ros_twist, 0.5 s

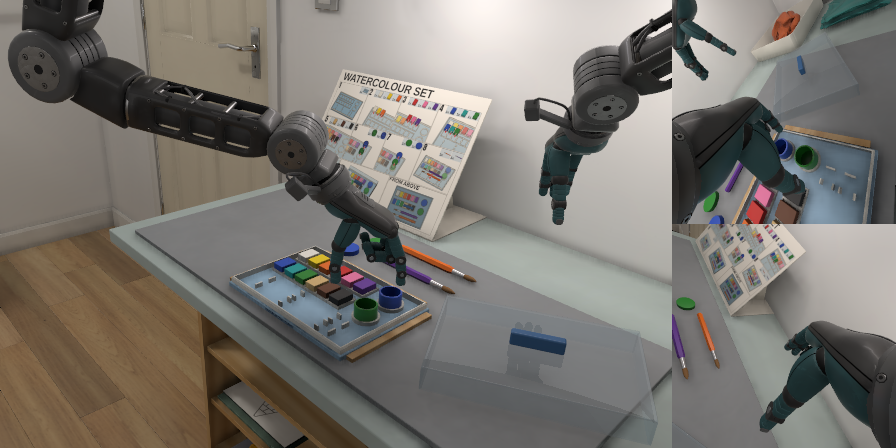R 286 -309 179, -1 0 -100, 99 14 -1, 96, tips 15 -12 123, 21 106 124, 4 106 125, -13 107 122. L 131 -66 82, 0 1 -100, -31 95 1, 55, tips 16 0 125, 15 -96 126, 6 -44 74, -10 -41 66. Base. Camera -618 -257 507, 87 28 -41, 32 -95 3

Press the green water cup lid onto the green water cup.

right_twist: {linear: {x: 0.000, y: 0.000, z: 0.000}, angular: {x: 0.00, y: 0.00, z: 0.00}}
right_gripper: {position: 0.096}
right_thumb: {thumb_x: 0.000, thumb_y: 0.000, thumb_z: 0.000}
right_index: {index_x: 0.000, index_y: 0.000, index_z: 0.000}
right_middle: {middle_x: 0.000, middle_y: 0.000, middle_z: 0.000}
right_ring: {ring_x: 0.000, ring_y: 0.000, ring_z: 0.000}
left_twist: {linear: {x: 0.183, y: 0.036, z: 0.000}, angular: {x: 0.00, y: 0.00, z: 0.65}}
left_gripper: {position: 0.032}
left_thumb: {thumb_x: 0.000, thumb_y: -0.020, thumb_z: -0.016}
left_index: {index_x: 0.000, index_y: 0.030, index_z: -0.018}
left_middle: {middle_x: -0.001, middle_y: 0.000, middle_z: -0.005}
left_ring: {ring_x: 0.000, ring_y: 0.000, ring_z: -0.002}
cmd_vel: {linear: {x: 0.000, y: 0.000}, angular: {z: 0.000}}
